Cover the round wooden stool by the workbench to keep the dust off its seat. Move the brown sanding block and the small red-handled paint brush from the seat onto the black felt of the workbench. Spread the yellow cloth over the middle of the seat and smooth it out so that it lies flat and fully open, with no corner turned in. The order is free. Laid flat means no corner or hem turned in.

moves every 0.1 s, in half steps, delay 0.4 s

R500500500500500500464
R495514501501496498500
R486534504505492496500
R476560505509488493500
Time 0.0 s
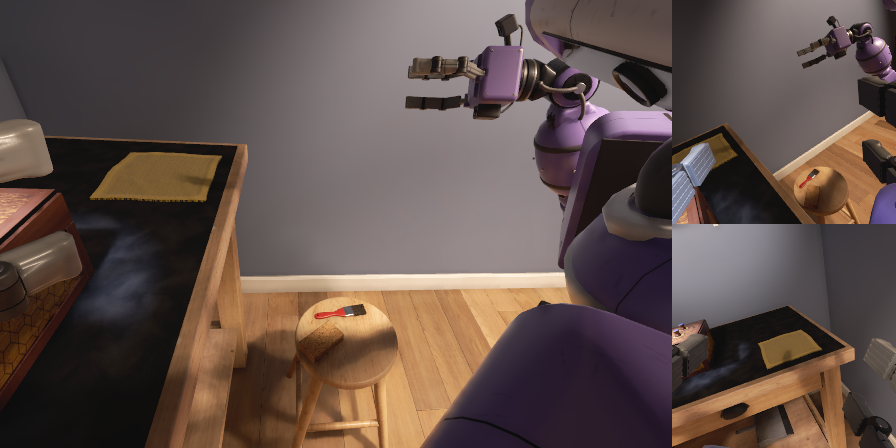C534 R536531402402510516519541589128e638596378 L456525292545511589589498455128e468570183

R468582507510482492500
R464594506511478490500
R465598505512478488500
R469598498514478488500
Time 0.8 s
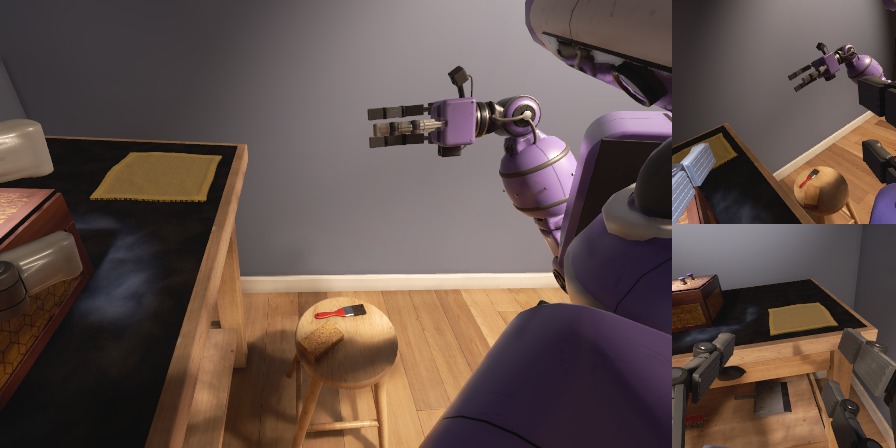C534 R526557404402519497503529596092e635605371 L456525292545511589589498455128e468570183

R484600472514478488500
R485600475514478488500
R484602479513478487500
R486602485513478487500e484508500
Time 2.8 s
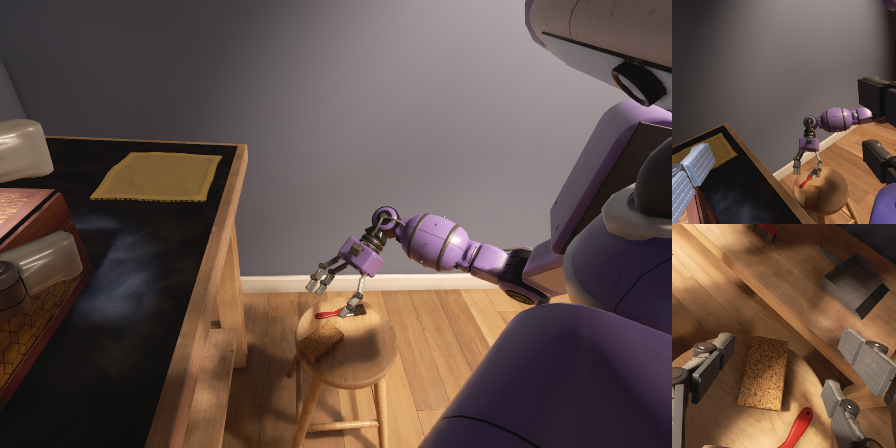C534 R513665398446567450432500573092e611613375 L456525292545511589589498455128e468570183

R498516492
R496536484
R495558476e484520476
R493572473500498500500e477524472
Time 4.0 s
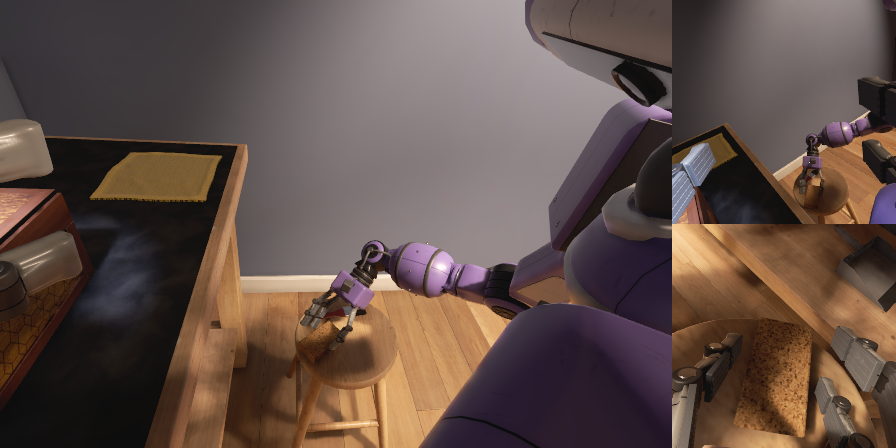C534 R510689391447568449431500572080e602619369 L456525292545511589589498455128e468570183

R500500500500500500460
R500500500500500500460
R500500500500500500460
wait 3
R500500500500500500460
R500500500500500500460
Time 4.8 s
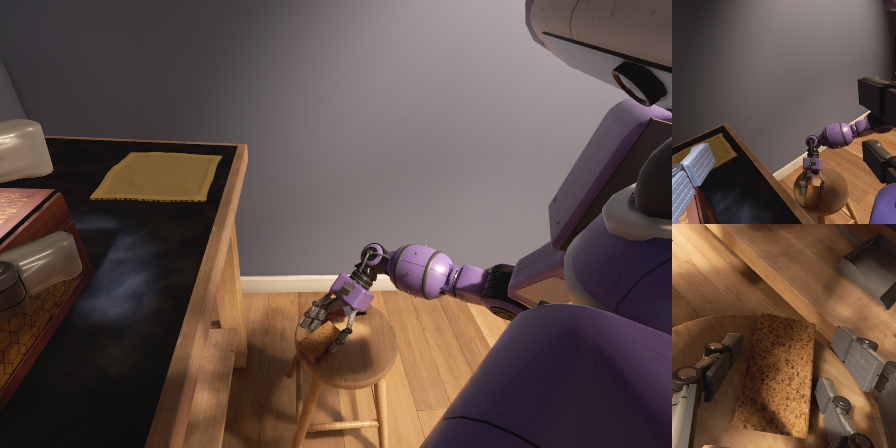C534 R510691391447568449431500572080e601619369 L456525292545511589589498455128e468570183

hold
hold
R500486500
R500462500
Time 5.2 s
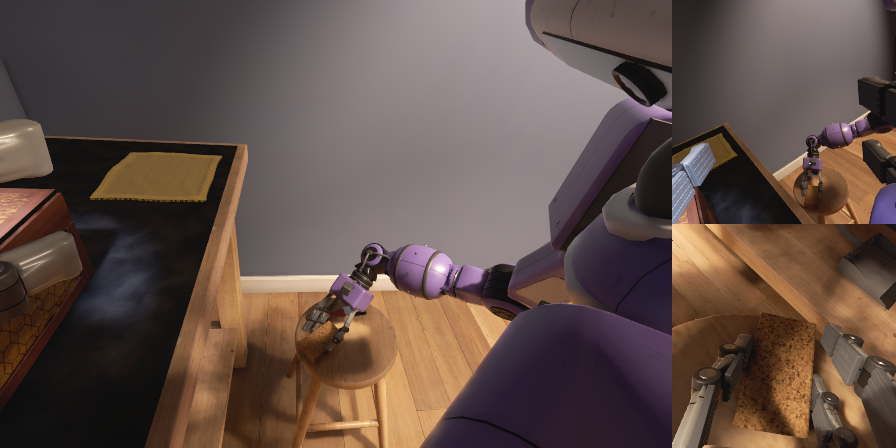C534 R510691391447568449431500572061e601619369 L456525292545511589589498455128e468570183

R499434502
R496410500500502500500e531490507
R492396498500504500500e531488507
R488392497499504502500e525486513
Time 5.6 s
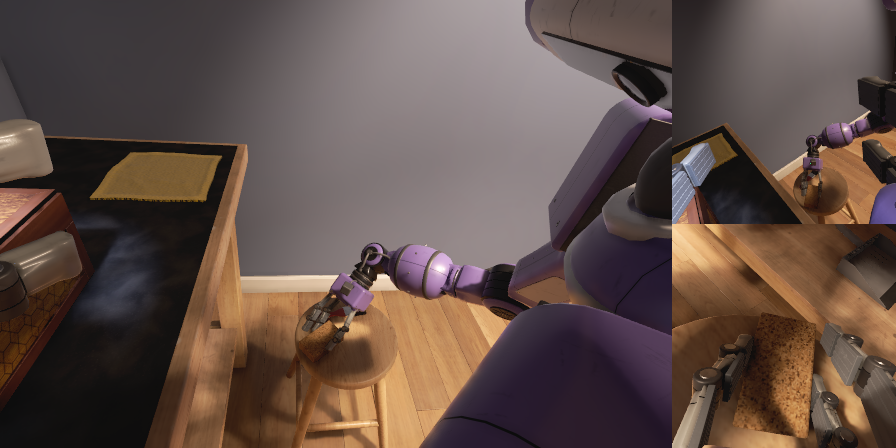C534 R510690391447568449431500573060e602619369 L456525292545511589589498455128e468570183

R484392495496506502500e517486515
R479392492496508502500e510486515
R475394492497510501500e503486518
R475394492499510502500e498486520
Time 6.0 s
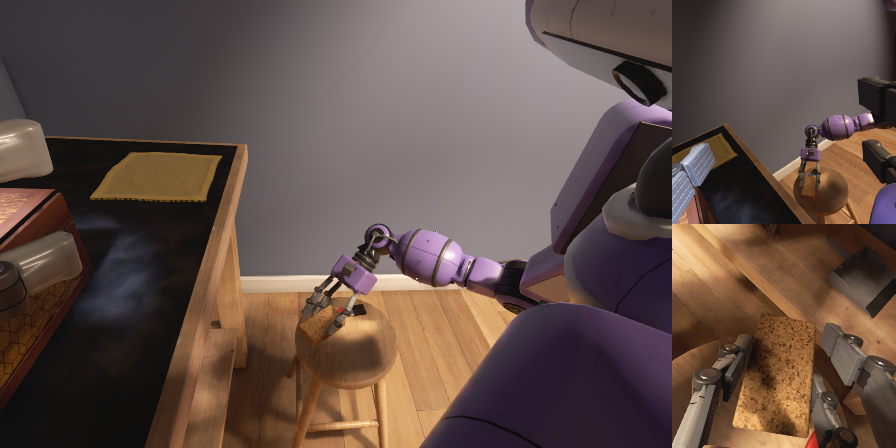C534 R509671391446569452433499574060e609617370 L456525292545511589589498455128e468570183

R476394493498508503500e494486522
R476394493498510503500e487484525
R476396493497510501500e482482527
R475394492499510502500e475480530
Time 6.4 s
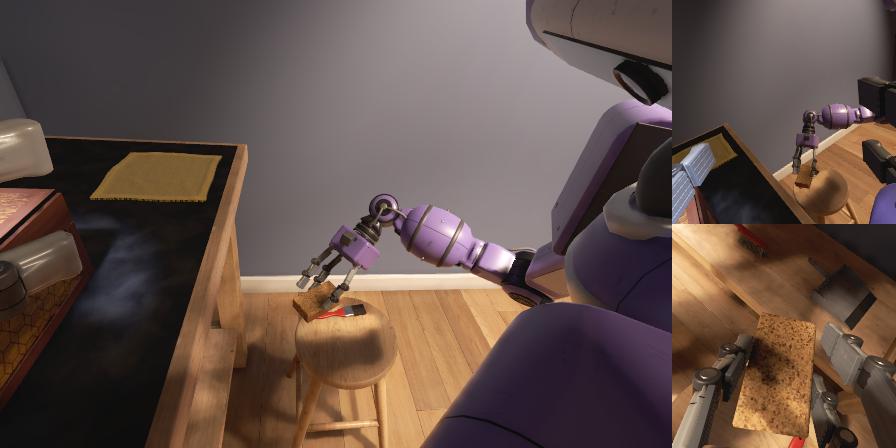C534 R505647390443568454438500578060e612613374 L456525292545511589589498455128e468570183

R476396493499510502500e473478533
R476394493499510502500e468474535
R476394493498508503500e461470538
R475394492498508503500e459466538
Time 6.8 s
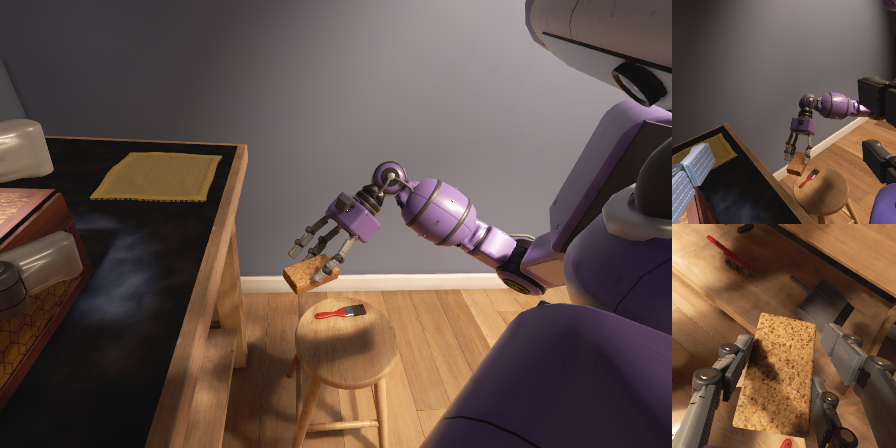C534 R500623388438567459444500583060e610610380 L456525292545511589589498455128e468570183

R470396492499510502500e452462539
R466398491499512502500e443458538
R456404488499512502500e434456537
R445408484499514502500e424452534
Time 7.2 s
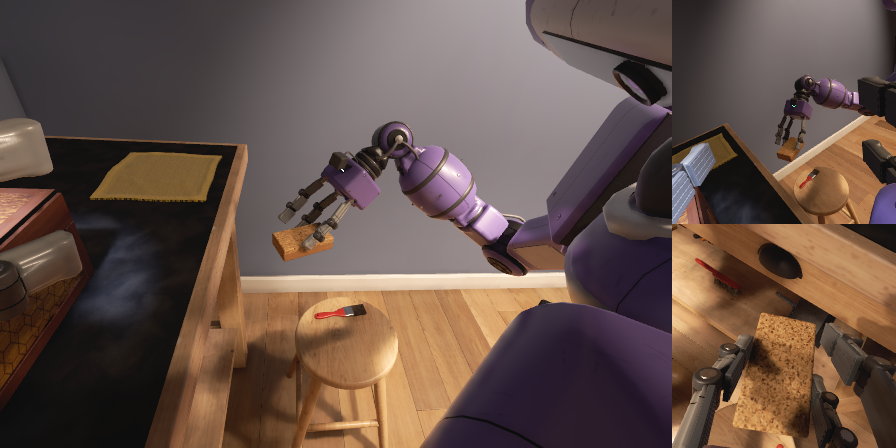C534 R494600387435566463451499587060e603604388 L456525292545511589589498455128e468570183

R432418481499516502500e415452526
R422432479500516500500e408452518
R411448478500518500500e405460507
R403464475500518500500e404466494
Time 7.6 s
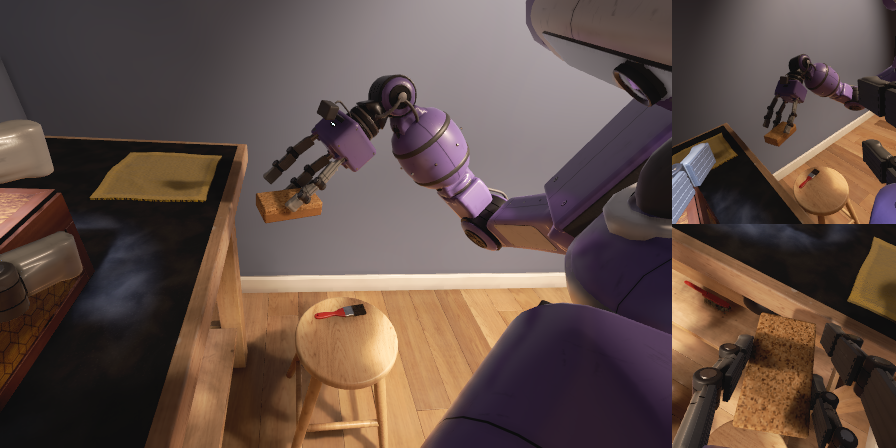C534 R487577384431565469458500591060e590594397 L456525292545511589589498455128e468570183

R398480472500518500500
R395492473500518500500
R395504473500516500500
R395512473502516501500
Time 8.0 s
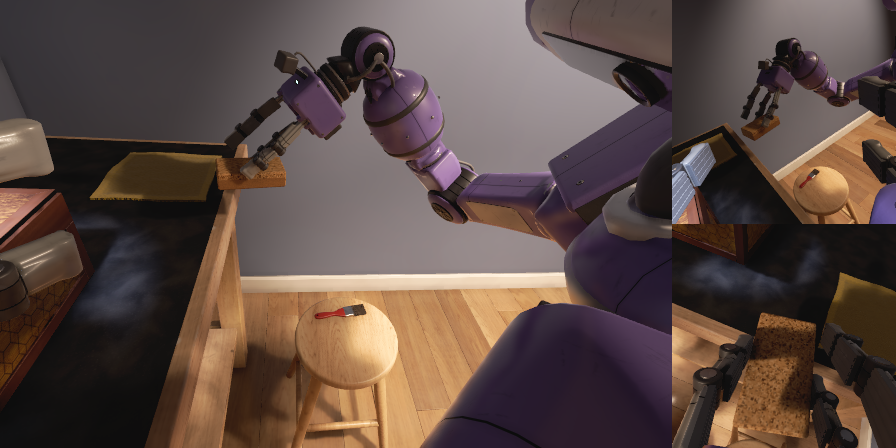C534 R469562380428566478470500596060e570583401 L456525292545511589589498455128e467570183

R395516473502516501500
R395514473500516500500e421488453
R395516473501516498500e422486447
R396520471501516498500
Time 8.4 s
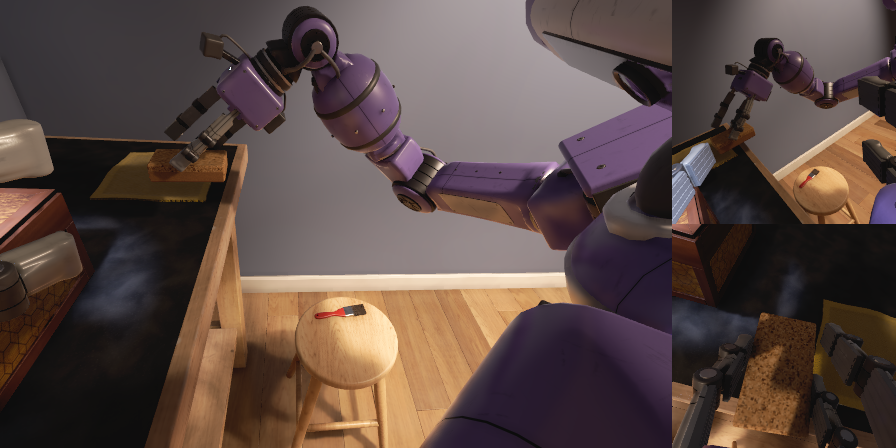C534 R446559375427567487483501599060e550577397 L456525292545511589589498455128e468570183

R414538477502514501500
R442572484502510501500
R469584493
R489572498
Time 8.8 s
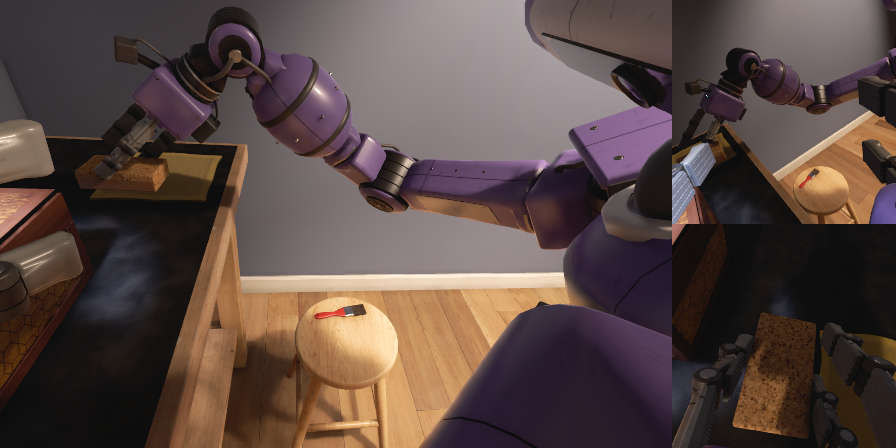C534 R423562369427568496495501600060e532573388 L456525292545511589589498455128e467570183

R500552500
R503536499
R502522501500500500527
R500510500
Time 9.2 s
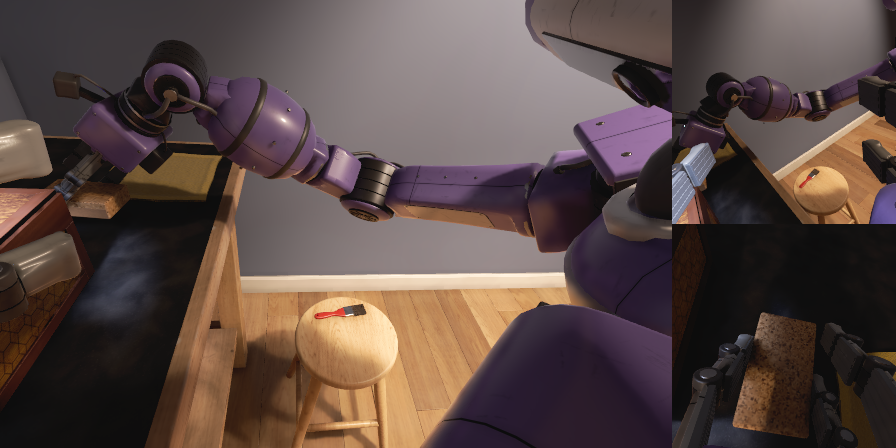C534 R409574365427568502503500600060e525574380 L456525292545511589589498455128e468570183

hold
R500502500
hold
hold
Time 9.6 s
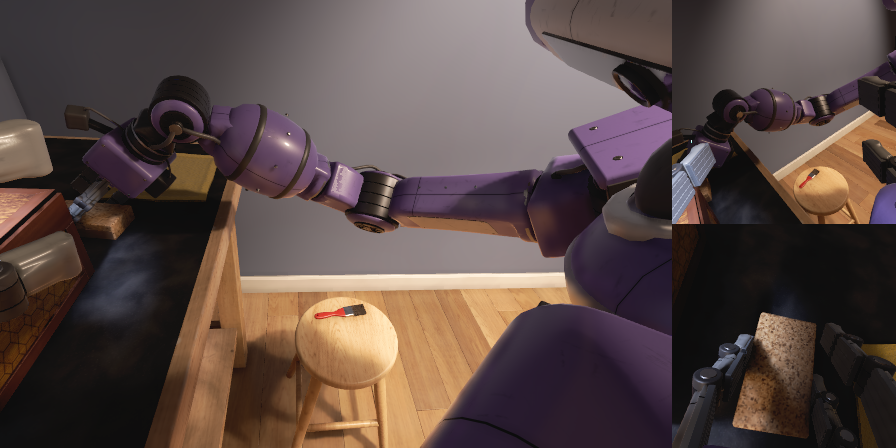C534 R409582365427568502503500600060e527579379 L456525292545511589589498455128e468570183

hold
hold
hold
hold
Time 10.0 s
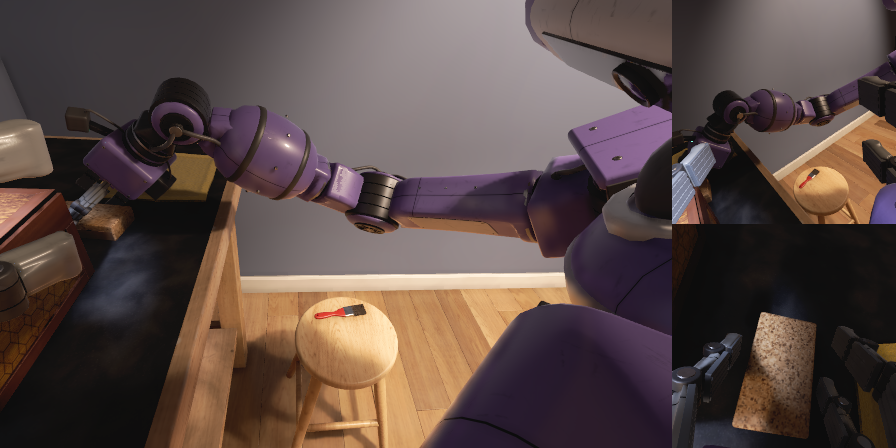C534 R408583365427568502503500600088e527579379 L456525292545511589589498455128e468570183

R504476500
R511448502
R520420502
R535412504503500499467e495464516
R561430515507500500500e516480528
R587464526513500498500e543502542
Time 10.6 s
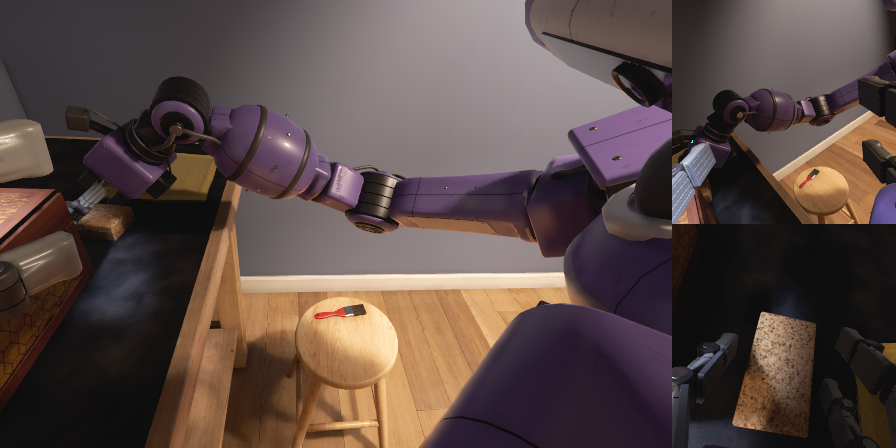C534 R409581365427568502503500600088e527578380 L456525292545511589589498455128e468570183

R601494534514502499500
R602510535514502499500
R603516533515500497500
R603518533515500497500
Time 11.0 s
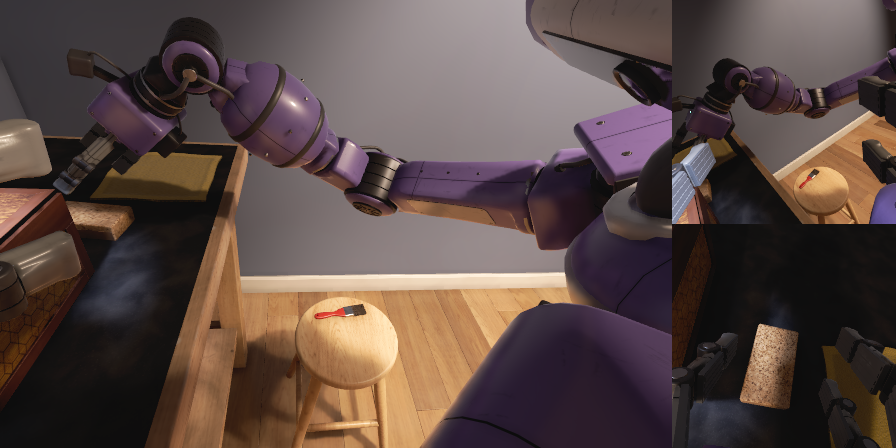C534 R417564367427568504503497600086e528572384 L456525291545511589589498455128e468570183

R602522535515500495500
R601528537515500495500
R600538536513500494500e597520525
R595546535511500493500e598520519
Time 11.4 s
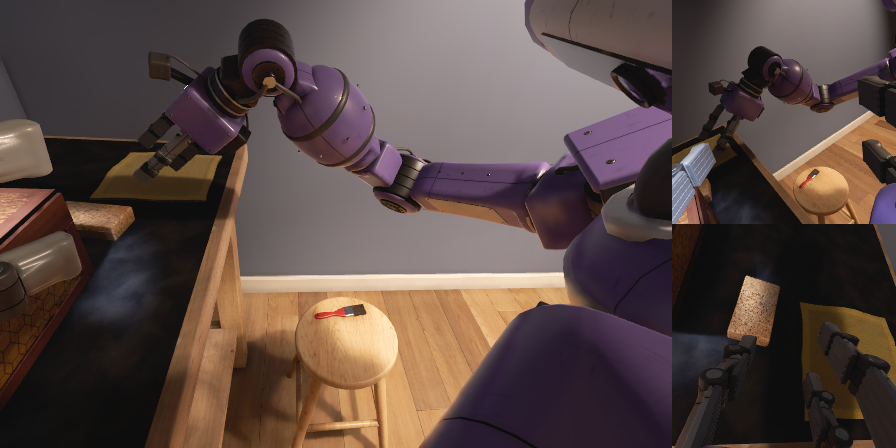C534 R440564374427567513504485599055e544576394 L456525292545511589589498455128e467570183

R588556536511500490500e600516515
R584566535508498486500e602514509
R576576533506498485500
R568584531505498484500
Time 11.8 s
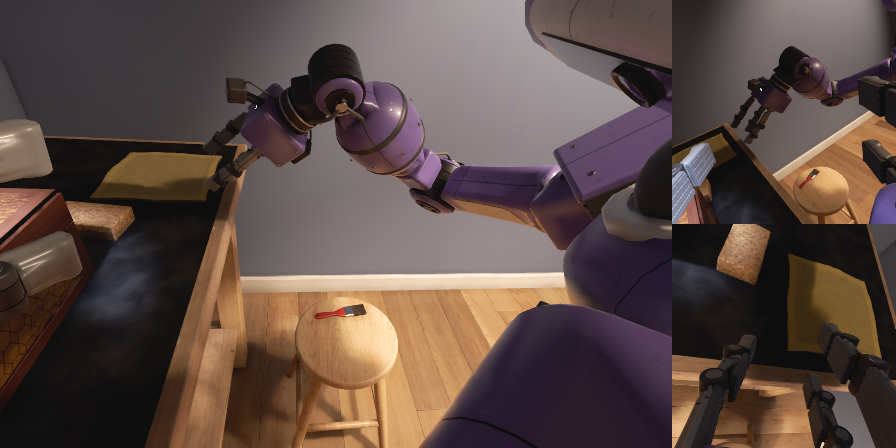C534 R463569381429567521504474597055e564580401 L456525292545511589589498455128e468570183

R559590530504498481500
R550594530502500480500
R542598527500500481500
R539602525500498481500
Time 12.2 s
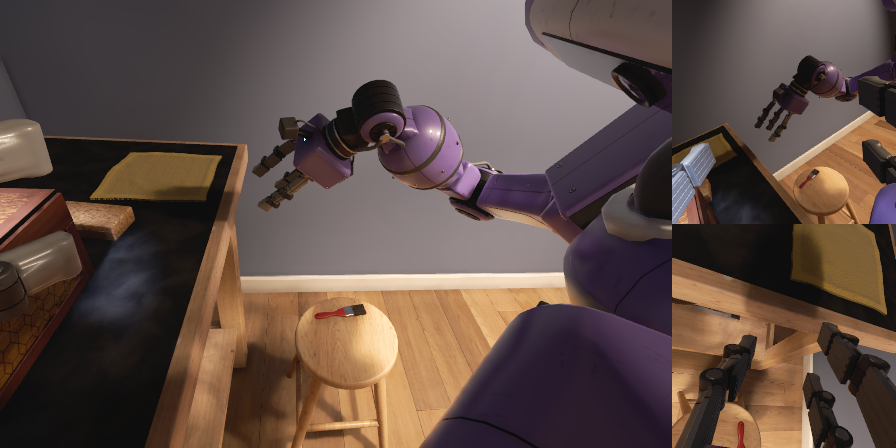C534 R481583388434571524500468595055e587584403 L456525292545511589589498455128e467570183

R537602524500498481500
R537600524500498481500
R537600524498498480500
R536600526498500480500
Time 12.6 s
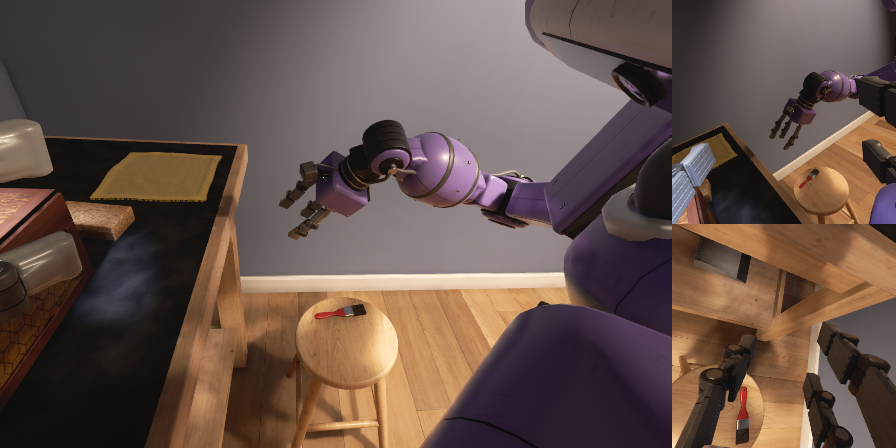C534 R493604395444579525495467594055e603586401 L456525292545511589589498455128e467570183

R537600524500500481500
R539600525501498479500
R537600524500498481500
R537600524500498481500
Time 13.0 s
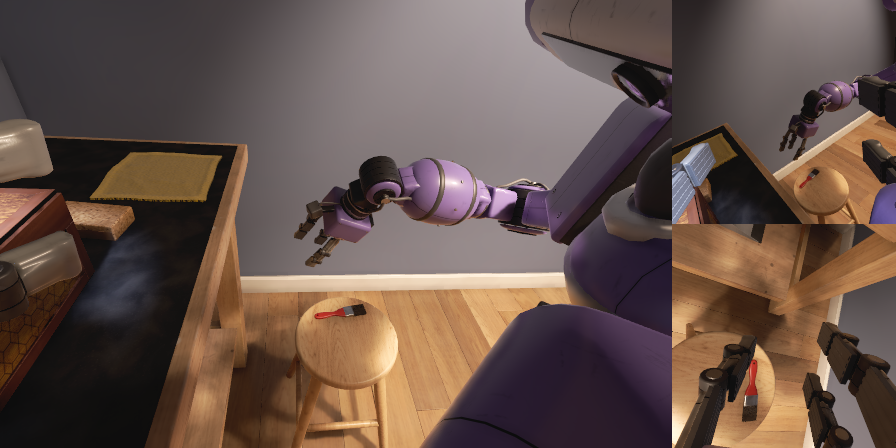C534 R501627400456587523488469594055e610588398 L456525292545511589589498455128e467570183

R537598524500498481500
R535594523500500481500
R528576519499500486500
R521554512499498490500
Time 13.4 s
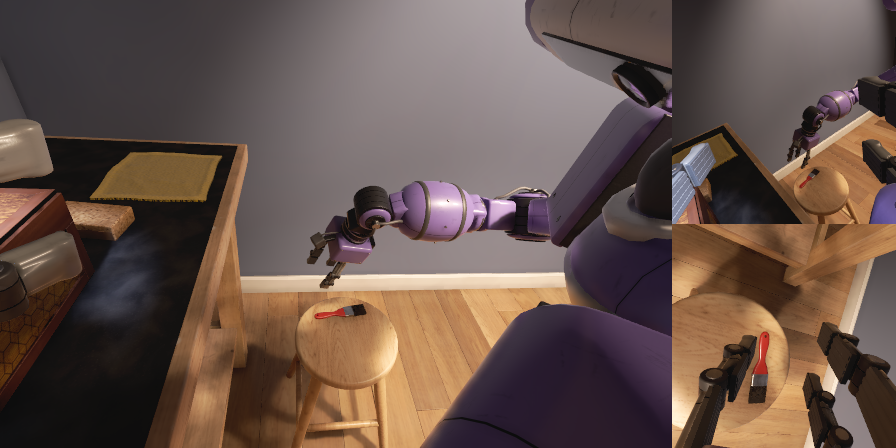C534 R509649406469593522482472594055e613591395 L456525292545511589589498455128e468570183

R510526506
R502506501501500498500
hold
hold
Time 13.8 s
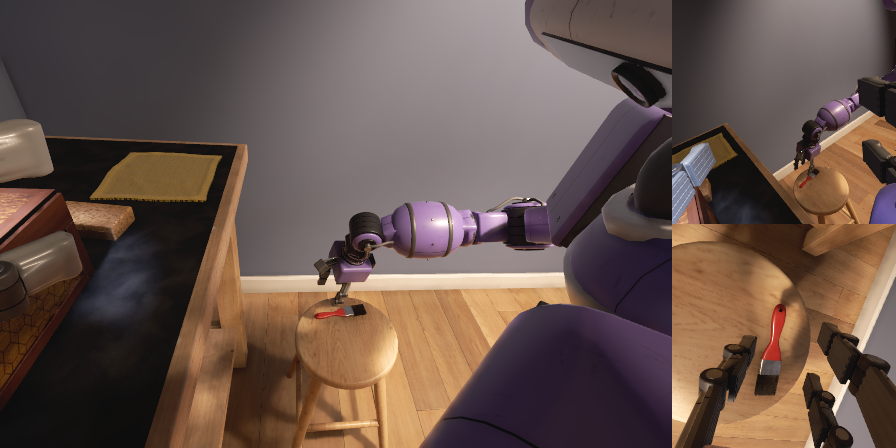C534 R517670410482596520478476595055e611595393 L456525292545511589589498455128e468570183

R496512502495500497495
R493528508489500491500
R487546513483500485500
R486556515480500483500
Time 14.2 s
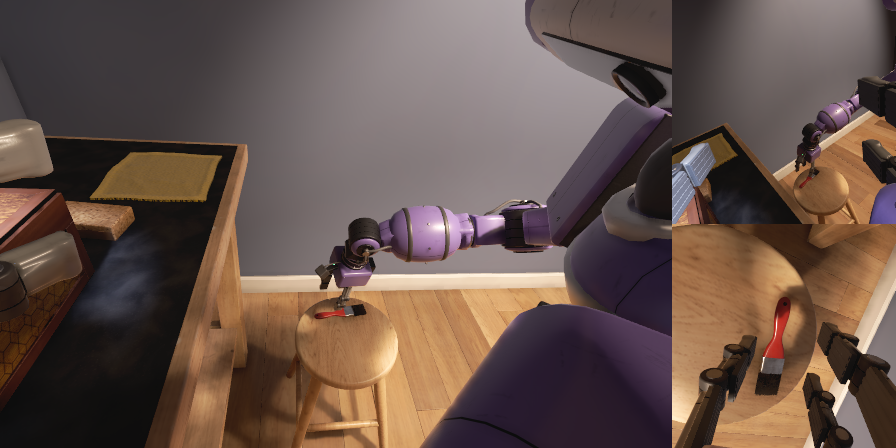C534 R518673411484597520477476594055e610596393 L456525292545511589589498455128e467570183

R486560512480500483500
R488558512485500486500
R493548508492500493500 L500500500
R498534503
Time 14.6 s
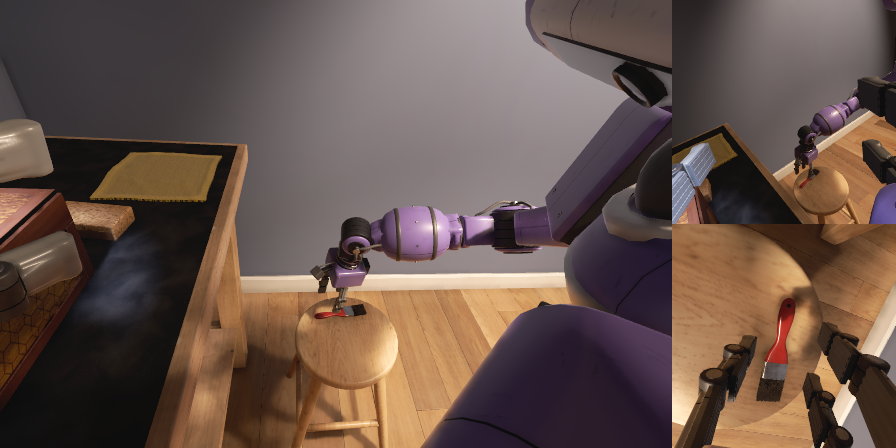C534 R517679413490599512476486596055e603597393 L456525292545511589589498455128e468570183

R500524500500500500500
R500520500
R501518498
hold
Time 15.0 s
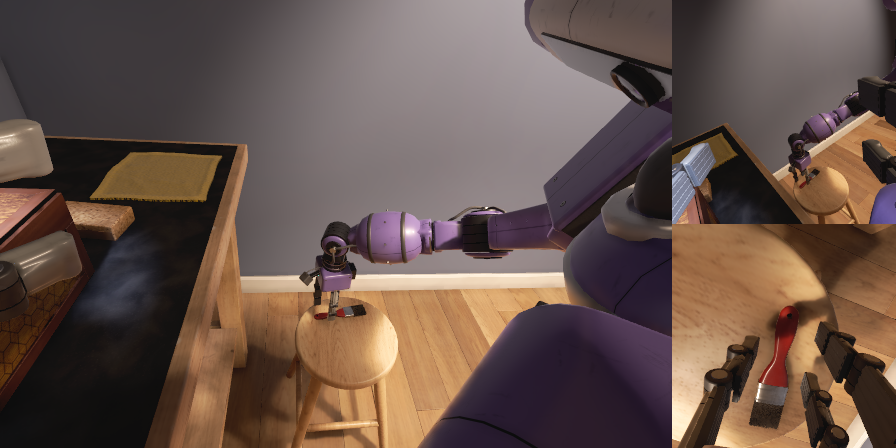C534 R514692415500600500475500597050e590601391 L456525292545511589589498455128e468570183

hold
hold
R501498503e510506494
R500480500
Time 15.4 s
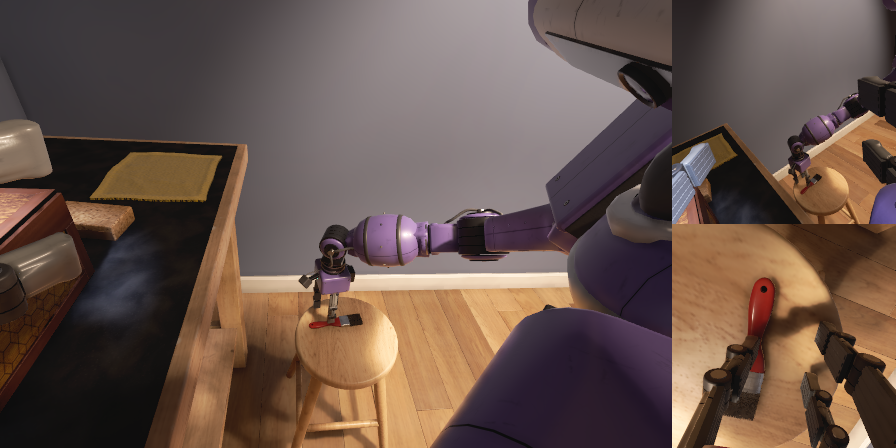C534 R514694415501600498475502597050e588602391 L456525291545511589589499455128e468570183

R494460490
R488454477
R480486460502504501500
R476522454500506500500
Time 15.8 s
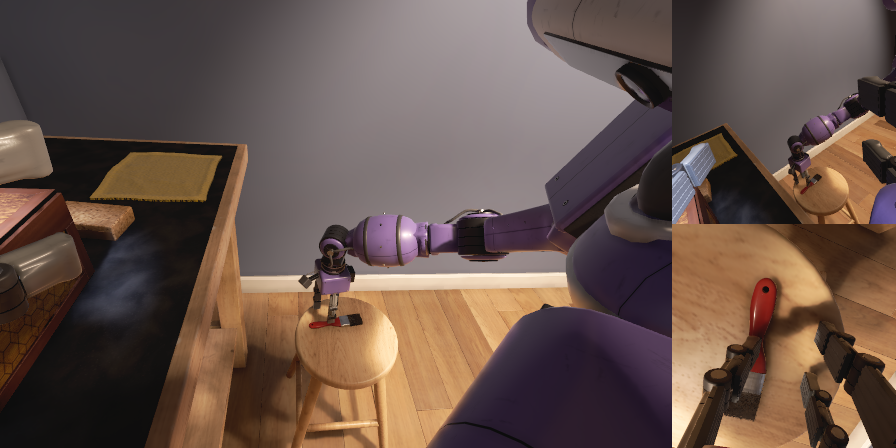C534 R514694415501600498475502597049e588602390 L456525291545511589589498455128e468570183

R484538468
R494534490
R499528497
R500520500
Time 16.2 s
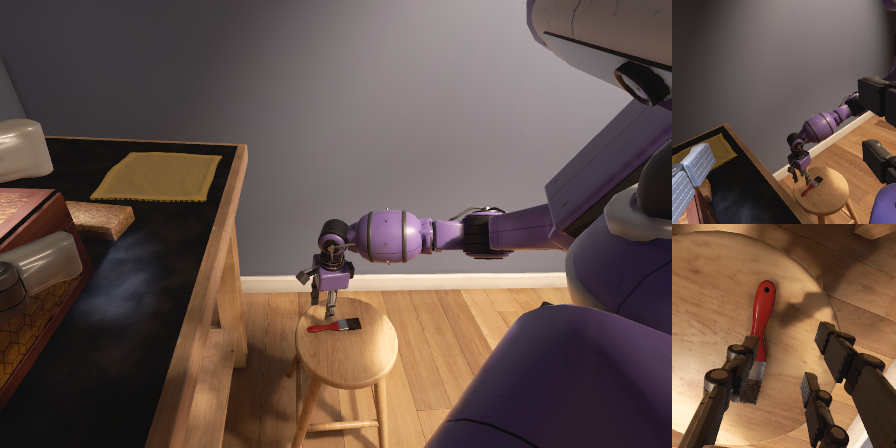C534 R512687410500600500476500597050e590602391 L456525291545511589589498455128e467570183

R500512500
hold
hold
R501486498
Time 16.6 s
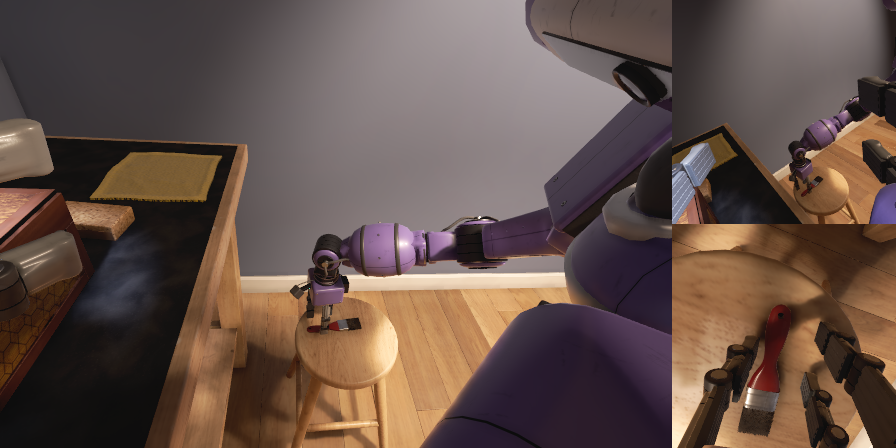C534 R510695406500600500477500597050e587605388 L456525292545511589589498455128e468570183

R500470500
R499464502
R500468500
R500482500
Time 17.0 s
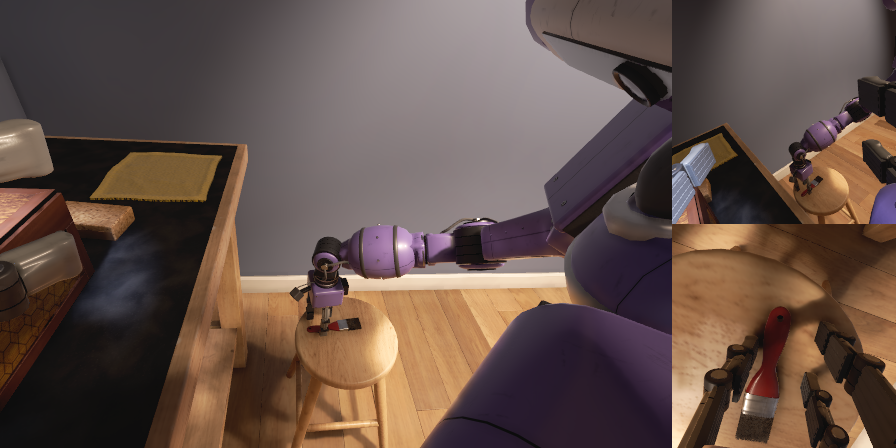C534 R510696406500600500477500597050e586605387 L456525292545511589589498455128e468570183

hold
hold
hold
R499508490500498500500
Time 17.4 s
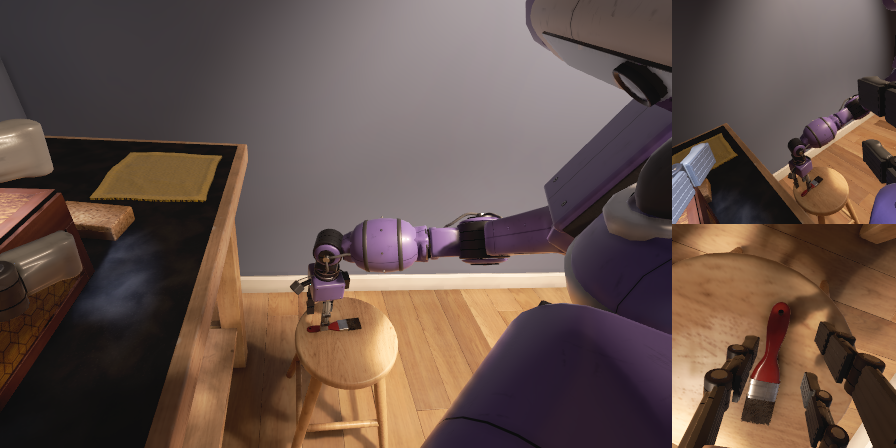C534 R510689406500600500477500597050e589603389 L456525292545511589589498455128e468570183

R500518481500494500500
R501526487
R500526496
R499524497
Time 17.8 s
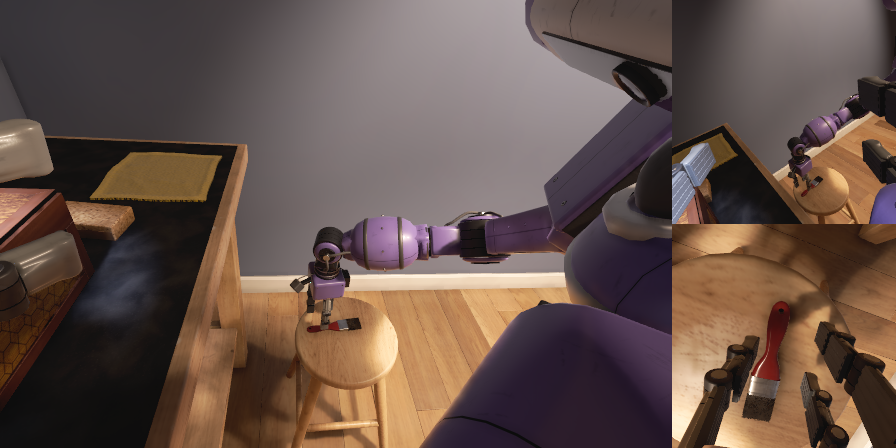C534 R510689406500600500477500597050e589603390 L456525292545511589589498455128e468570183

R500518500
R500510500
hold
hold
